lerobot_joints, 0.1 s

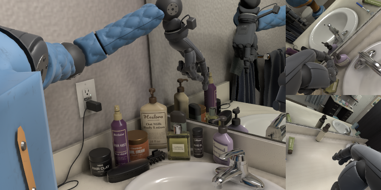R joints 113 4 -81 98 -104 99 -88, 427 68 437, 0 0 -100, 100 0 0, 96, tips 17 -13 122, 29 106 124, 6 107 125, -18 107 121. L joints -18 78 43 90 68 -96 27, 348 658 302, -24 -19 -95, -74 -60 31, 0, tips 35 -77 95, 29 -110 121, 6 -41 64, -13 -38 60. Torso joints 497. Camera 245 -211 531, -3 96 -28, 100 1 -8
{"right_j1.pos": 113.1, "right_j2.pos": 4.5, "right_j3.pos": -81.1, "right_j4.pos": 98.4, "right_j5.pos": -104.2, "right_j6.pos": 99.5, "right_j7.pos": -88.5, "right_grip.pos": 100, "right_thumb_x.pos": 16.8, "right_thumb_y.pos": -12.7, "right_thumb_z.pos": 121.9, "right_index_x.pos": 29.1, "right_index_y.pos": 105.9, "right_index_z.pos": 123.5, "right_middle_x.pos": 5.6, "right_middle_y.pos": 107.0, "right_middle_z.pos": 124.6, "right_ring_x.pos": -18.0, "right_ring_y.pos": 106.8, "right_ring_z.pos": 121.1, "left_j1.pos": -17.8, "left_j2.pos": 78.0, "left_j3.pos": 43.1, "left_j4.pos": 89.6, "left_j5.pos": 68.2, "left_j6.pos": -95.8, "left_j7.pos": 27.2, "left_grip.pos": 0, "left_thumb_x.pos": 35.0, "left_thumb_y.pos": -77.5, "left_thumb_z.pos": 94.7, "left_index_x.pos": 29.5, "left_index_y.pos": -109.7, "left_index_z.pos": 120.6, "left_middle_x.pos": 5.6, "left_middle_y.pos": -40.6, "left_middle_z.pos": 64.3, "left_ring_x.pos": -13.0, "left_ring_y.pos": -37.6, "left_ring_z.pos": 59.6, "t1.pos": 497.3}

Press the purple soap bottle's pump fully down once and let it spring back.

{"right_j1.pos": 113.1, "right_j2.pos": 4.4, "right_j3.pos": -81.1, "right_j4.pos": 98.5, "right_j5.pos": -104.2, "right_j6.pos": 99.5, "right_j7.pos": -88.4, "right_grip.pos": 100, "right_thumb_x.pos": 16.8, "right_thumb_y.pos": -12.7, "right_thumb_z.pos": 121.9, "right_index_x.pos": 29.1, "right_index_y.pos": 105.9, "right_index_z.pos": 123.5, "right_middle_x.pos": 5.6, "right_middle_y.pos": 107.0, "right_middle_z.pos": 124.6, "right_ring_x.pos": -18.0, "right_ring_y.pos": 106.8, "right_ring_z.pos": 121.1, "left_j1.pos": -17.9, "left_j2.pos": 78.1, "left_j3.pos": 43.0, "left_j4.pos": 89.4, "left_j5.pos": 68.4, "left_j6.pos": -95.8, "left_j7.pos": 27.0, "left_grip.pos": 0, "left_thumb_x.pos": 34.9, "left_thumb_y.pos": -77.5, "left_thumb_z.pos": 94.6, "left_index_x.pos": 29.8, "left_index_y.pos": -109.2, "left_index_z.pos": 121.0, "left_middle_x.pos": 5.6, "left_middle_y.pos": -40.7, "left_middle_z.pos": 64.9, "left_ring_x.pos": -13.1, "left_ring_y.pos": -37.7, "left_ring_z.pos": 59.3, "t1.pos": 497.3}
